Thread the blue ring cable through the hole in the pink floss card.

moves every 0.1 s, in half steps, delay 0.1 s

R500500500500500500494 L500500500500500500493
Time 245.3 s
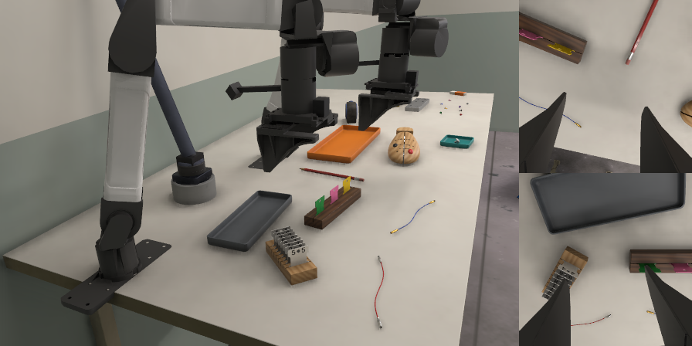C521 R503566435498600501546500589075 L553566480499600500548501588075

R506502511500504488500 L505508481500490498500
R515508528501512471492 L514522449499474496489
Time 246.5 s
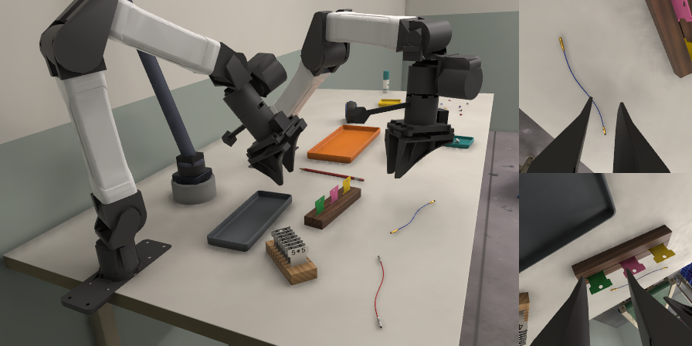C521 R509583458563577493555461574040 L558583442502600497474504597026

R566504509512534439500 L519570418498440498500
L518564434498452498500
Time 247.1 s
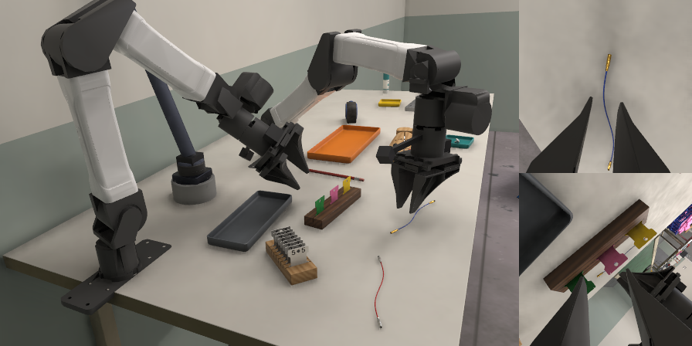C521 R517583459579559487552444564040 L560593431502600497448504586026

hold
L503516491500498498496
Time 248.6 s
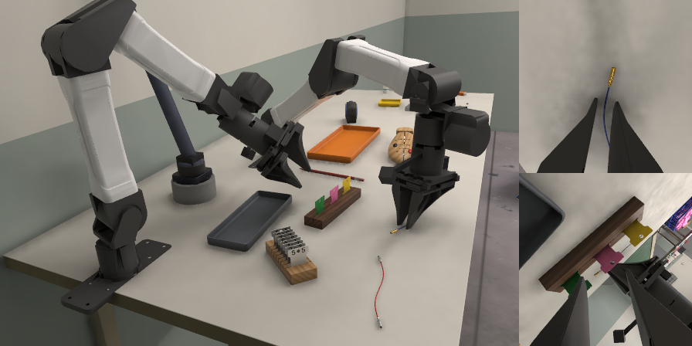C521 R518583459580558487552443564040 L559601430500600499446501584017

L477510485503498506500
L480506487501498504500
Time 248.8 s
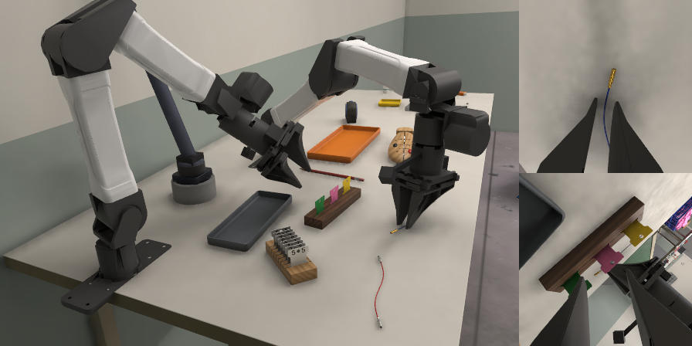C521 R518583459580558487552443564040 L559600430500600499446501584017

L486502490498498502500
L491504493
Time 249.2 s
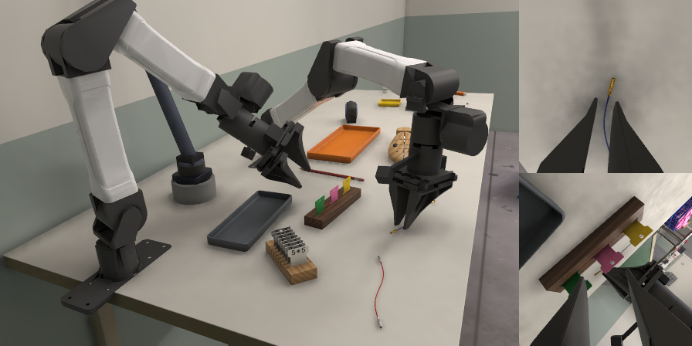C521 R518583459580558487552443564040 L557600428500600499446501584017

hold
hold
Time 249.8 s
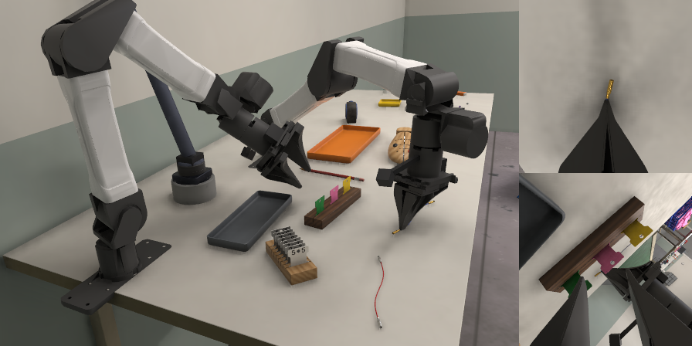C521 R518583459580558487552443564040 L557601428501600498445502584000

hold
L496482501494508501500
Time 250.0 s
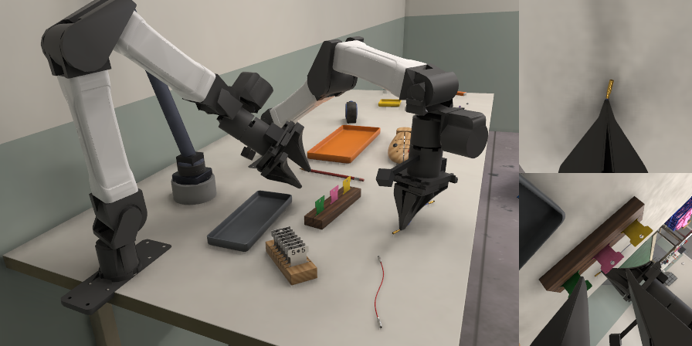C521 R518583459580558487552443564040 L557601428501600498445502584000

L499464504490518500500
L494452511482536501500
L485442517476554502500
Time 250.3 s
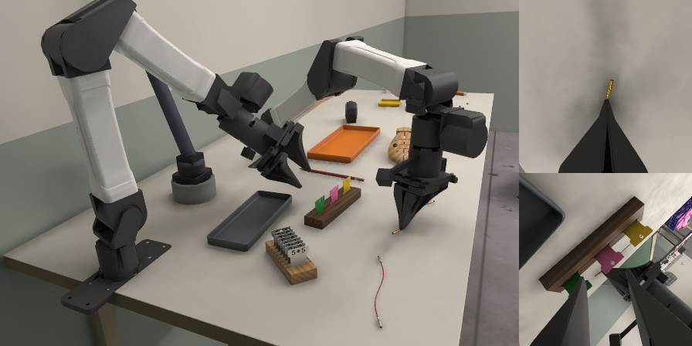C521 R518583459580558487552443564040 L557601428501600498447503585000

L479436522467570499500
L479436522461580498500
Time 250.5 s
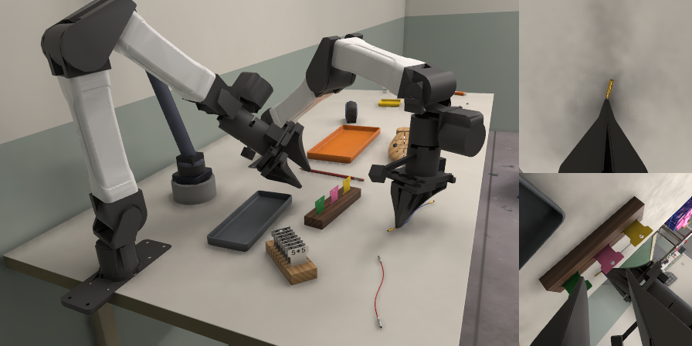C521 R518583459580558487552443564040 L556599431498600495457503590000

L477444522459586497500
L477452520457590497500
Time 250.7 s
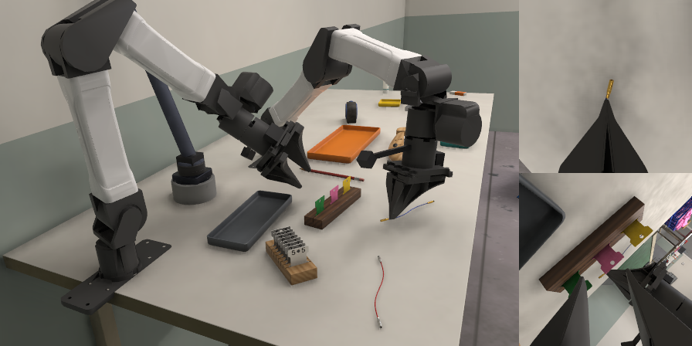C521 R518583459580558487552443564040 L554595434496599489472509596000

L475458520457592497500
R500508498500502498494 L472462525457594497500
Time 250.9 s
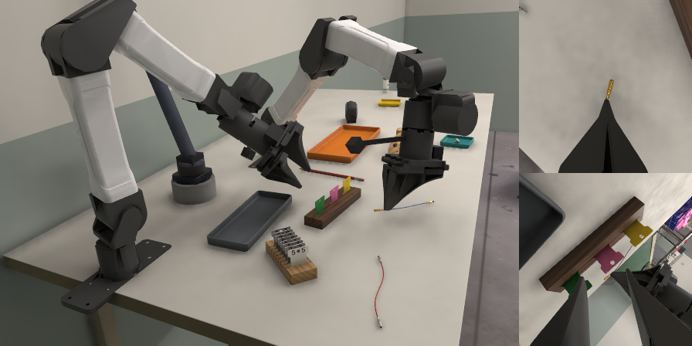C521 R518583459580558487552443564040 L552594435494599484486515598000

R503508495500500500500 L470462527457594497500
R509510492502498500492 L468460528457594497500
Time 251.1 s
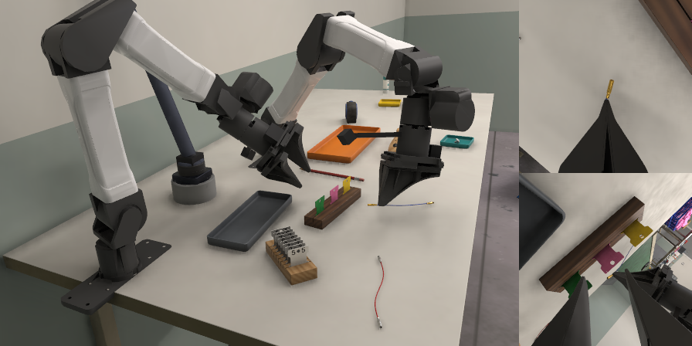C521 R518583459580558487552443564034 L550592438489597478510523597000

R513512490 L460458525457594499500
R517512493504496501496 L455460522459588499500
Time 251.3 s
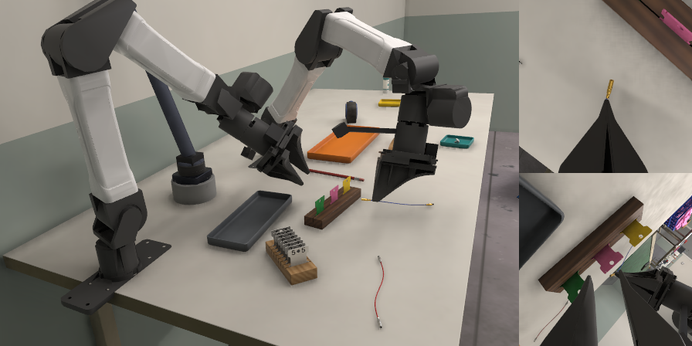C521 R518583459580558487552442563026 L547591441484595473528530591000

R517510495 L456468526469568497500
R516510499504496501500 L462478529479542495500
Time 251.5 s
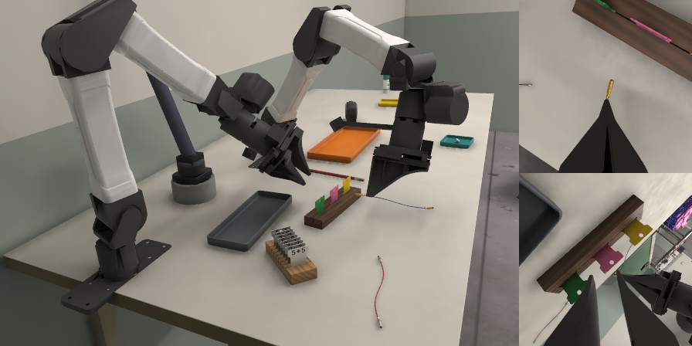C521 R519583458580558487552442563022 L545590442479593471541536584000

L470484525
R507510505 L474486516
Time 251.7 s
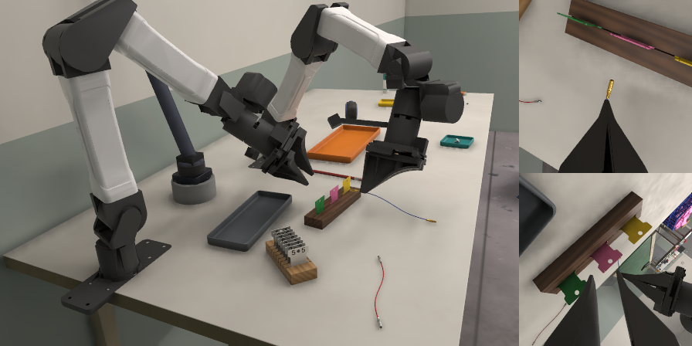C521 R521583457580558488552441562022 L542589445475592470552539576000

hold
L487486496
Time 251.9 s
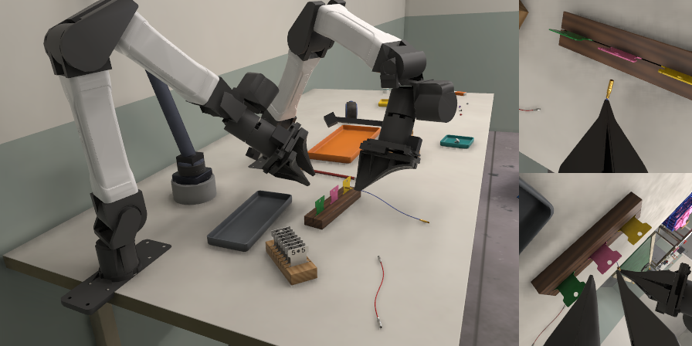C521 R521583457581558489551441562022 L540589447475592470554539575000

hold
hold
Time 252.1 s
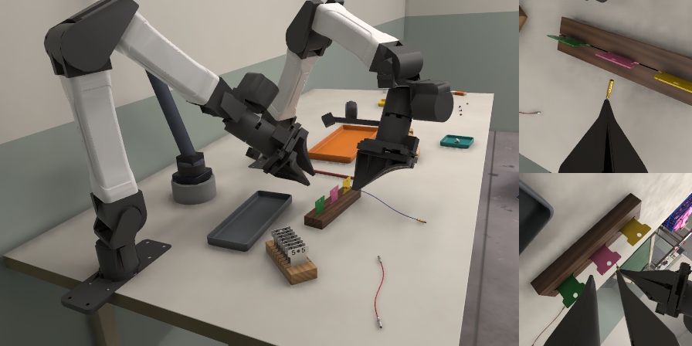C521 R521583458580558489551441562022 L540589448475592469554539574000

hold
hold
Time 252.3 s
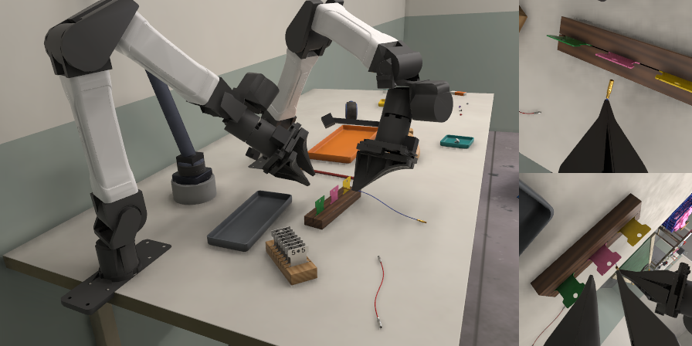C521 R521583458580558489551441562022 L540590447475592469555540574000

L493482495494504499500
hold
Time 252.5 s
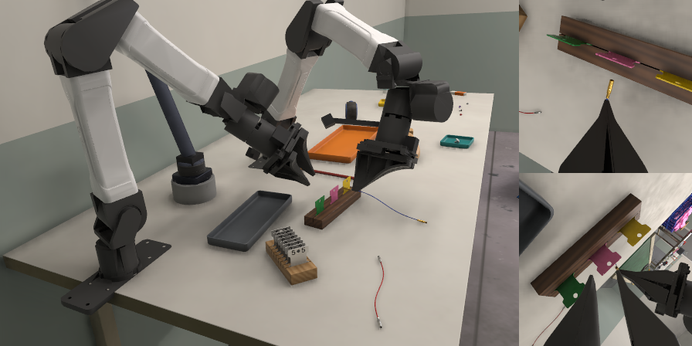C521 R521583458580558489551441562022 L540590447475592469555540574000

hold
hold
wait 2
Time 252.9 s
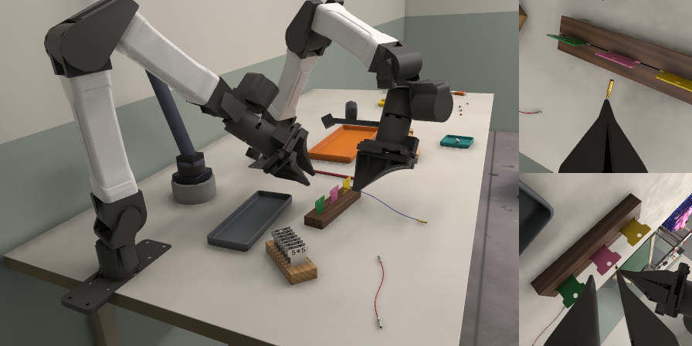C521 R521583458580558489551441562022 L540590447475592469555540574000

hold
hold
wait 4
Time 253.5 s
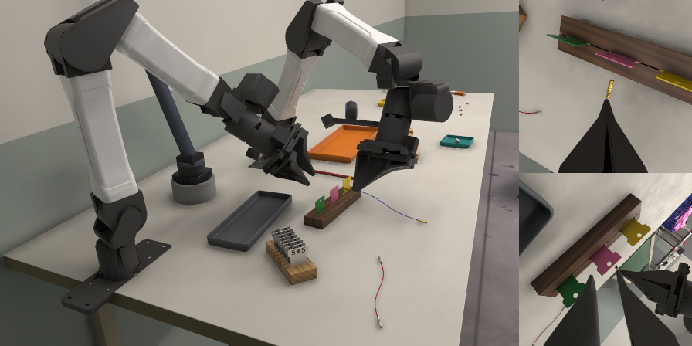C521 R521583458580558489551441562022 L540590447475592469555540574000

hold
hold
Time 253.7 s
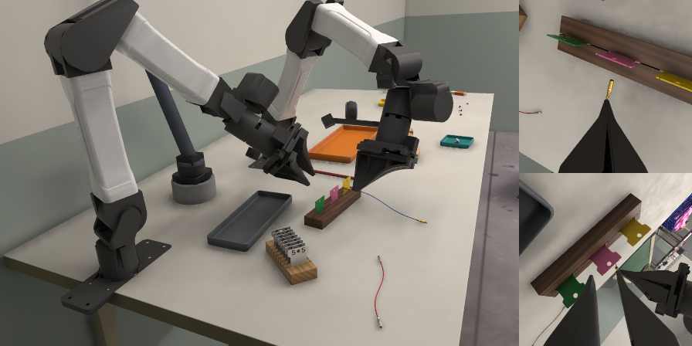C521 R521583458580558489551441562022 L540590447475592469555540574000

L493486497495504497500
L491490497497504494500
L489494498
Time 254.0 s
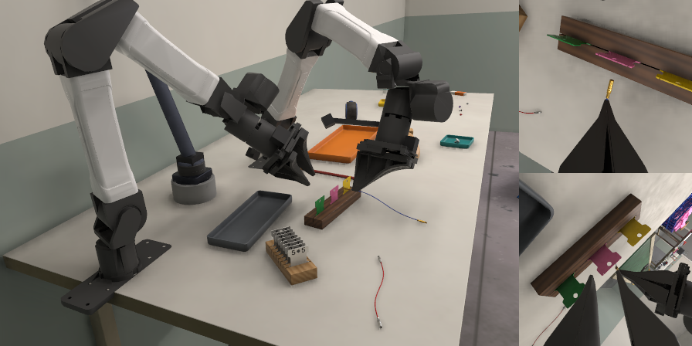C521 R521583458580558489551441562022 L540590447475592469555540574000

L486498498
L486496502
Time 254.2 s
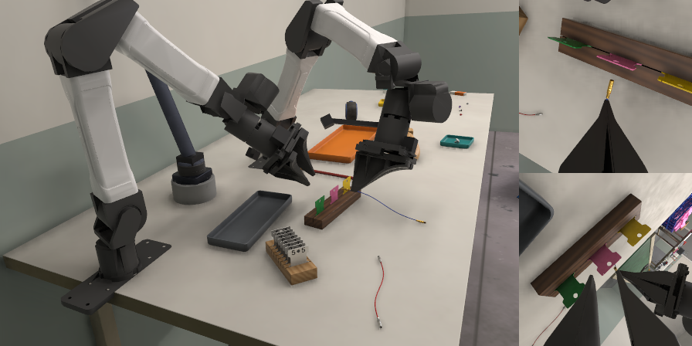C521 R521583458580558489551441562022 L539590447475592470555540573000

L490492502
L494488501
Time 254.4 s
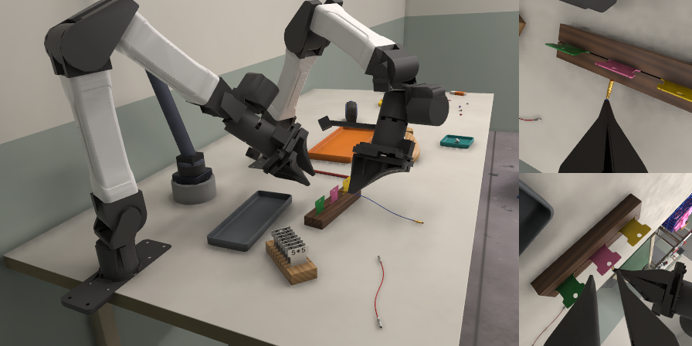C521 R521583458580558489551441562022 L537591448474592470556539573000

L496486499
hold
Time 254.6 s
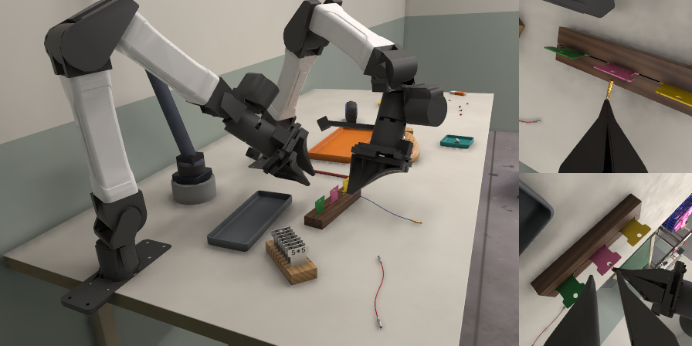C521 R521583458580558489551441562022 L537591448475592470556539573000

hold
hold
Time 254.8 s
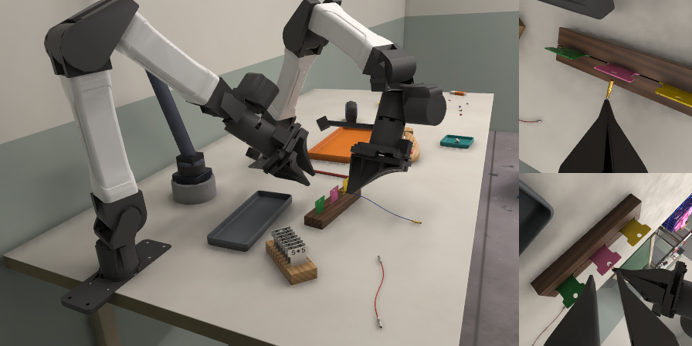C521 R521583458580558489551441562022 L537591448475592470556539573000

hold
hold
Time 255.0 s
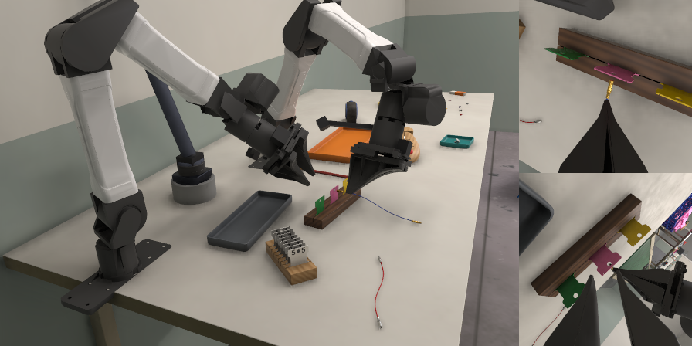C521 R521583458580558489551441562022 L537591448475592470556539573000

hold
hold
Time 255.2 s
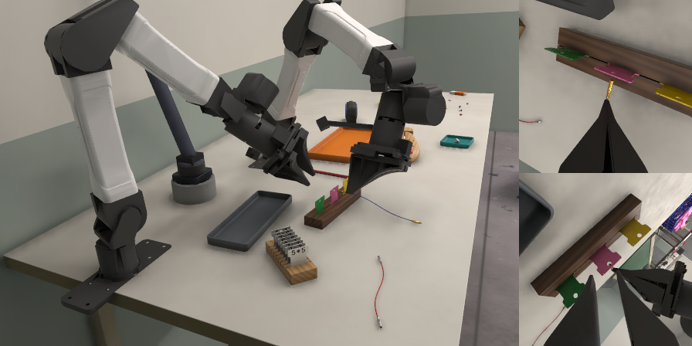C521 R521583458580558489551441562022 L537591448475592470556539573000

L498488500
L496488501
L492488503497500494500
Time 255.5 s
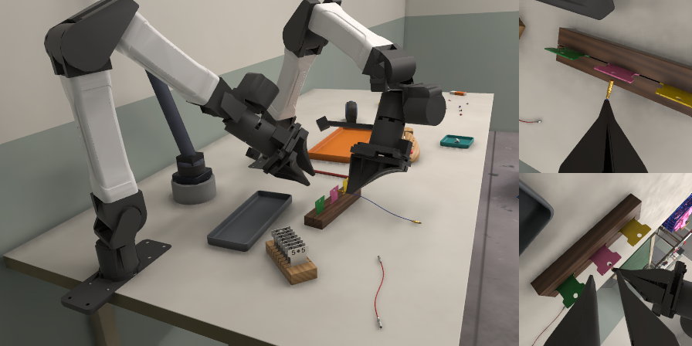C521 R521583458580558489551441562022 L537591448475592470556539573000

L490488504
L488488504
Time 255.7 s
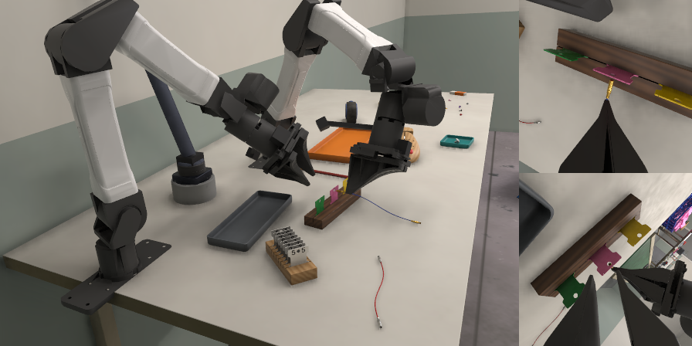C521 R521583458580558489551441562022 L537591448475592470556539573000

L490488504
hold
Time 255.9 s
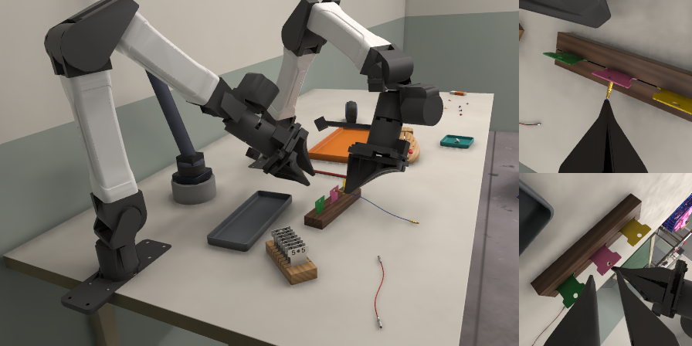C521 R521583458580558489551441562022 L536591449475592470557539572000

hold
hold
